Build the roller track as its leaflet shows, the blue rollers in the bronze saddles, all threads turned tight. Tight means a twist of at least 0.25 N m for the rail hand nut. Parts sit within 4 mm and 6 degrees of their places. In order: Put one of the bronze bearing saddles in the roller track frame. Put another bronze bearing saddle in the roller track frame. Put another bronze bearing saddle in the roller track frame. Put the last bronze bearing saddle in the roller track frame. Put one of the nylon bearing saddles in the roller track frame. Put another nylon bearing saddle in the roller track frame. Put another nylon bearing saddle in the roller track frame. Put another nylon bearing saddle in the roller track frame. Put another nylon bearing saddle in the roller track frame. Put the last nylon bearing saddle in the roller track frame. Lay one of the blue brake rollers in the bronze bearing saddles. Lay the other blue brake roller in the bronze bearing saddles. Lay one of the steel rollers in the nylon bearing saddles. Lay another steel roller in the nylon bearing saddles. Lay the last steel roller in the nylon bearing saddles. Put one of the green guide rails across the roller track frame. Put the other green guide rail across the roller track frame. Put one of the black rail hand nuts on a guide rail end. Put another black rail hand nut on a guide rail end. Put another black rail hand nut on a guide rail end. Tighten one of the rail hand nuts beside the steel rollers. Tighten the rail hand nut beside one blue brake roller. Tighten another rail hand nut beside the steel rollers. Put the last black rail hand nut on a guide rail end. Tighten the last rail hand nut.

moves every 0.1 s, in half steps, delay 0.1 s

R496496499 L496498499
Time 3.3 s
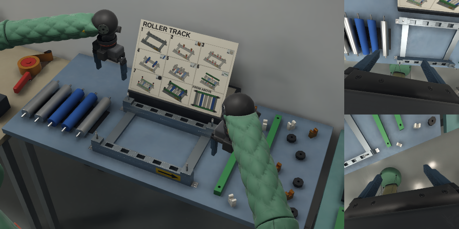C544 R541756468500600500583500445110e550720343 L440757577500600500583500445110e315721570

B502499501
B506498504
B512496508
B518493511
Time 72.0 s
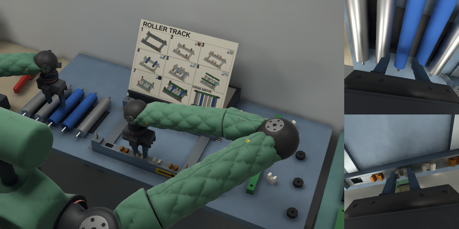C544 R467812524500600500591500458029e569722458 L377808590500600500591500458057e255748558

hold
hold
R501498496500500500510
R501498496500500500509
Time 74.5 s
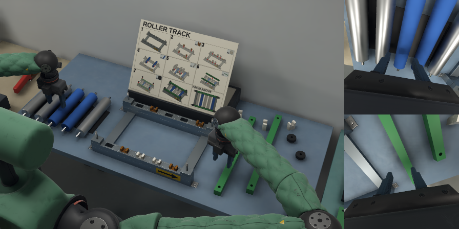C544 R544808511500600500579500438048e584737391 L377807589500600500591500458057e255747558

R606502481500510500500
R608504482501510498500
R603504482501508498500
R596502484501508498500e498502493
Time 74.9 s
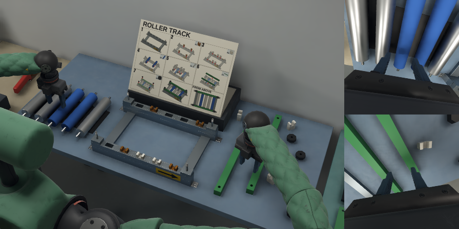C544 R568810506500600500574501432048e584741381 L377807589500600500591500458057e255748558

R580502486499508497500
R557498490
R530498494500502500500
hold
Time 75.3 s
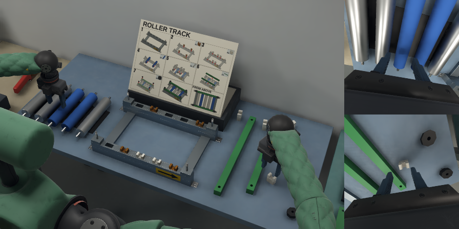C544 R585811504500600500570500429048e583742377 L377807589500600500591500458057e255748558

hold
R496496499
hold
hold
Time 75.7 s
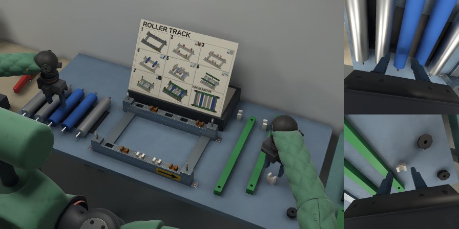C544 R587811503500600500570500429048e583743377 L377807589500600500591500458057e255748558

hold
R496496500
R493494502
hold
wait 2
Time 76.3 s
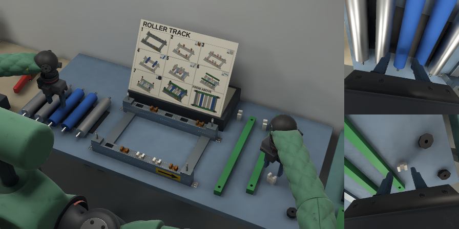C544 R586811504500600500570500429048e583743377 L377807589500600500591500458057e255748558

R499518497501500498500
R500538496
R500542496
R499530497
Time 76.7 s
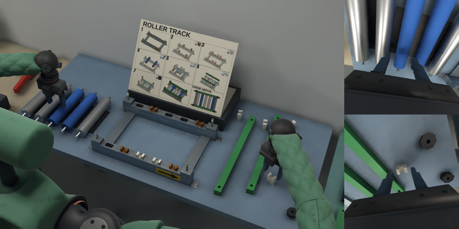C544 R586816503500600500570500429048e583744377 L377807589500600500591500458057e255748558

R499518497
R498506499
R498500499
hold
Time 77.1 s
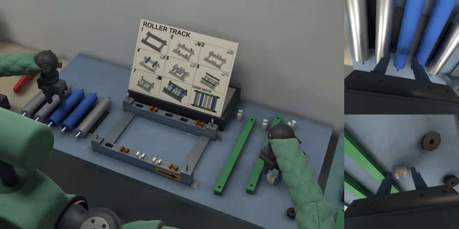C544 R587820503500600500570500429048e583745378 L377807589500600500591500458057e255748558

R498496499500500500460
R498496499500500500460
R498496499500500500460
R498496499501500498460
R496496499501500498490
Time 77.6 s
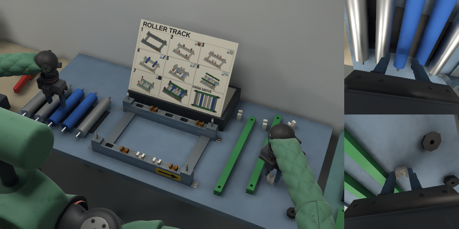C544 R587820503500600500570500429029e583745378 L377807589500600500591500458057e255748558

R497496497500500500490
R496492499500500500490
R494464500
R487436501e500480511
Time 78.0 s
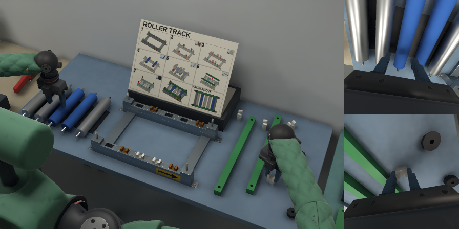C544 R587820503501600500570500429029e583745378 L377807589500600500591500458057e255748558

R458422508500498500500
R428428515500496500500
R404450521498494499500
R393476523497492501500
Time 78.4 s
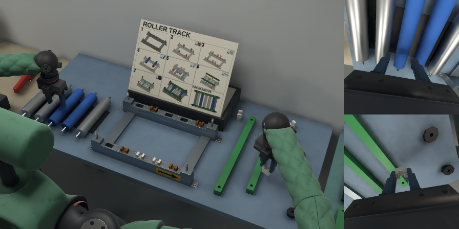C544 R579806505501600501571500430029e583741378 L377807589500600500591500458057e255748558

R387490525499492502500e505474553
R383492526502492501500
R386492524500492500500
R384492524499492502500
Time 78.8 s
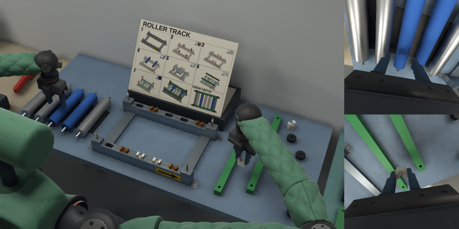C544 R556804510501600500575499434029e584737387 L377808590500600500591500458057e255748558

R386492524499492502500e500468577
R388492523502492501500e496468582
R386492524500492500500e494470592
R386494524499492502500e490472597
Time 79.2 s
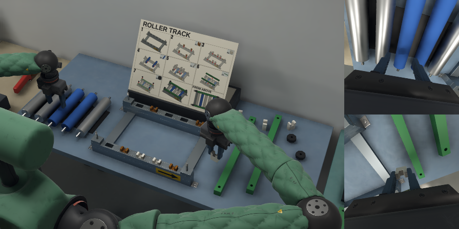C544 R532802516501600500579499438029e584731402 L377807590500600500591500458057e255748558

R387492525499492502500e487474600
R386492524502492501500e481472604
R388492523502492501500e477472605
R386492523500492500500e473476610
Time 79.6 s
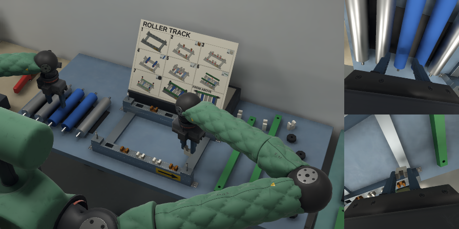C544 R508801522501600500582499443029e581725421 L377808590500600500591500458057e255747558

R388492523499494502500e466476611
R388492523499494502500e458476615
R391492522502492501500e456478608
R389492521502492501500e449482611
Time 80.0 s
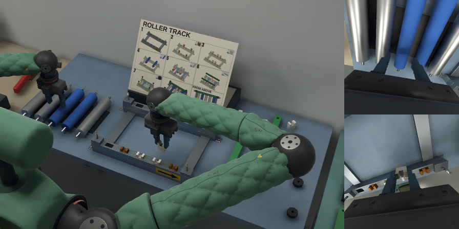C544 R484800527501600500585499447029e574718444 L377808590500600500591500458057e255748558

R389492521502492501500e445486610
R390494524499492502500e439488609
R390494524499492502500e433488607
R393496523500492500500e428490603
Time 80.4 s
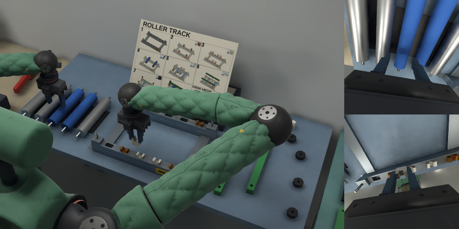C544 R460799533501600500588499452029e562713466 L377808590500600500591500458057e255748558

R396504520502492501500e428500597
R410518517502494501500e437512585
R445532509e460524560
R480538503e483528532
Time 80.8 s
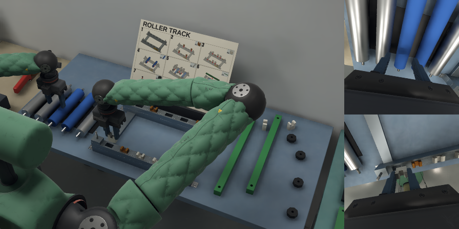C544 R438801538502600500590499457029e548712486 L377808590500600500591500458057e255747558

R499528497e497524514
R503510497
hold
hold
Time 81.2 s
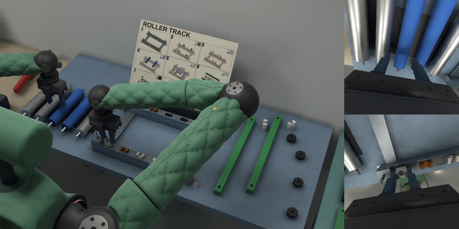C544 R436807538501600500590499457029e545715490 L377808590500600500591500458057e255747559

hold
hold
hold
hold
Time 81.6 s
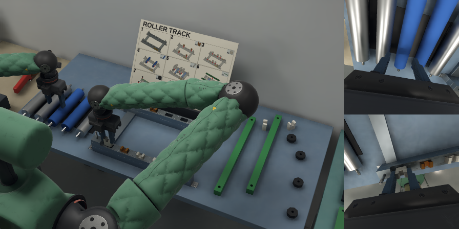C544 R435807538501600500590499457029e545715490 L377808590500600500591500458057e255748558

hold
R504498495
hold
hold
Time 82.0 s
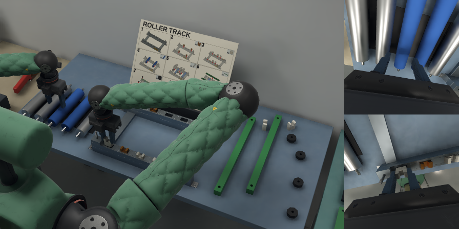C544 R436807538501600500590499457029e546715490 L377808590500600500591500458057e255748558

hold
R501500496
R501504496500498500500
R501506496
R501508498
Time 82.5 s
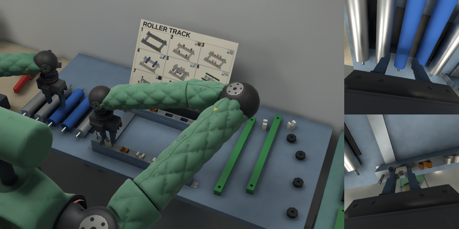C544 R436808538501600500591499458029e546715489 L377808590500600500591500458057e255748558

R501510496
R501510496
R501510496
R501510496
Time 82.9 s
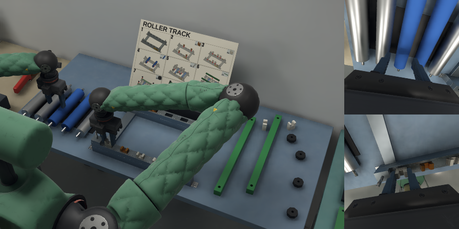C544 R436810538501600500591499458029e546717490 L377808590500600500591500458057e255748558

R501510496
R501508498
R501506498
hold
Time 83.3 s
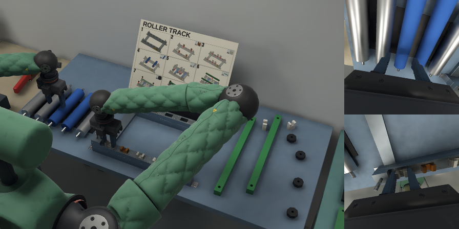C544 R436813538501600500591499458029e546718491 L377808590500600500591500458057e255748559

hold
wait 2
R501498496500500500510
R501498496500500500509
hold
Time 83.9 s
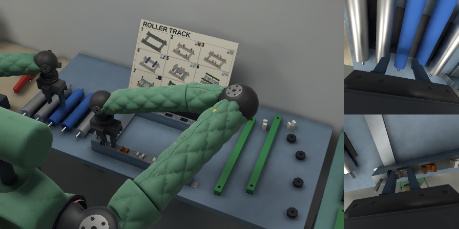C544 R436813538501600500591499458031e546719491 L377808590500600500591500458057e255748558

hold
R503484499
R507460498e504482491
R513450499500506500510e509476482
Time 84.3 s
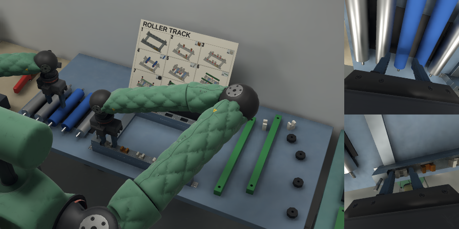C544 R436811538501600500591499458038e546718491 L377808590500600500591500458057e255748558

R520460497500516500500e514486480
R530474499501526503500e521496474
R540486501501534503500
R547494501500540500500
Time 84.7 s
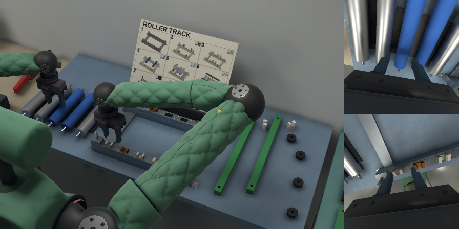C544 R441804538500600501584500446048e549713485 L377808590500600500591500458057e255747558

R547498501500540500500
R547498501500540500500
R549500502501538503500e522506470
R549500502501540503500
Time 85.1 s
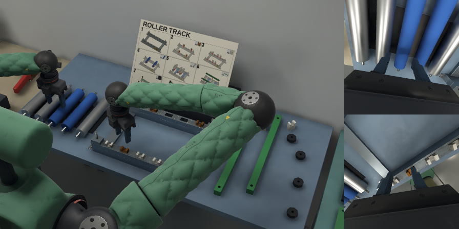C544 R451804539500600500565500424048e555713478 L377808590500600500591500458057e255747558

R549498502500540500500
R549500500500540500500
R551500502500540500500
R551500502499538502500
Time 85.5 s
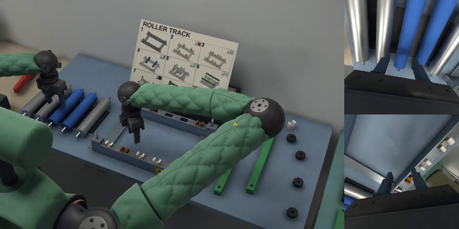C544 R462804540499600501540501408048e560714470 L377808590500600500591500458057e255747558

R551498502499540502500e517504472
R549500500502540501500
R548500499502538501500
R549498500500538500500
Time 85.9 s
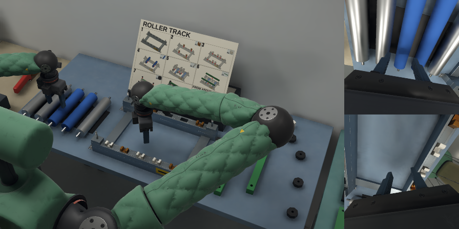C544 R472805540498600501512501401048e565714462 L377808590500600500591500458057e255747558

R549498502499538502500
R549500502499540502500
R551500502500540500500e510504478
R549498502500538500500e507500481
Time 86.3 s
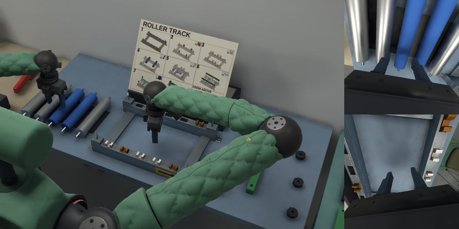C544 R482805541497600501483500402048e569716455 L377808590500600500591500458057e255748558

R547498501499538502500
R549500500499540502500
R551500500499540502500
R549500500500540500500
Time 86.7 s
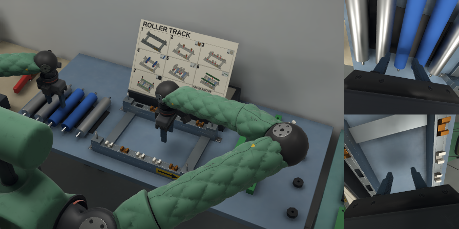C544 R493805542497600501455500411048e572716448 L377808590500600500591500458057e255748558

R549500500500540500500e506504483
R551500502499540502500e506504483
R551498502499540502500
R549498500499540502500
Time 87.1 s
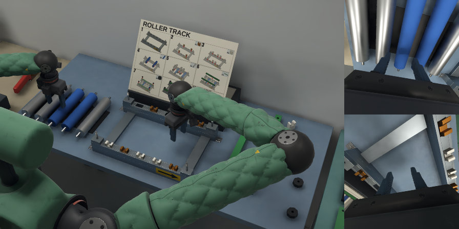C544 R503806543496600502432498427048e574717442 L377808590500600500591500458057e255748558

R549500500497540501500
R549500502497538501500
R549500502500538500500e504504491
R549500502500538500500e504502489
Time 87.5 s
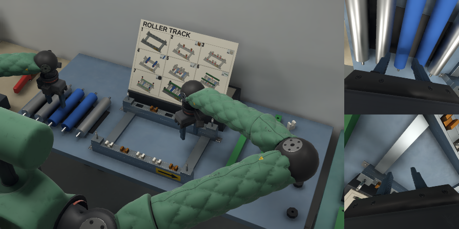C544 R513806543495600501414497450048e576719437 L377808590500600500591500458057e255748558

R549498500499540502500e504504491
R549500500497540501500
R549500502497540501500
R549500502499540502500
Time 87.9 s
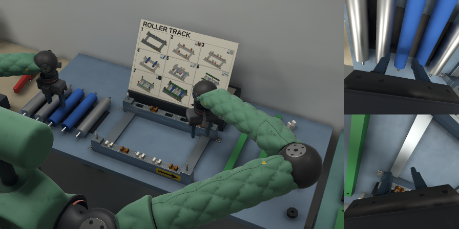C544 R524807544495600502403495477048e578719432 L377808589500600500591500458057e254747558

R549498502499538502500
R549498502497538501500
R547500501497538501500e500500500
R548500503499540502500
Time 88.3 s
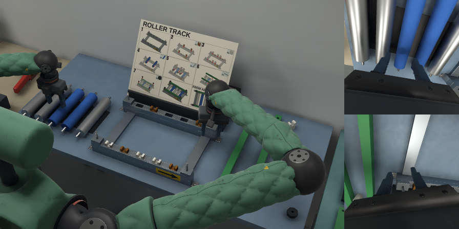C544 R534807545494600502400494506048e579720428 L377808589500600500591500458057e254747558

R547498505500540500500
R545498506497540501500
R539500509497538501500
R538500513497540501500
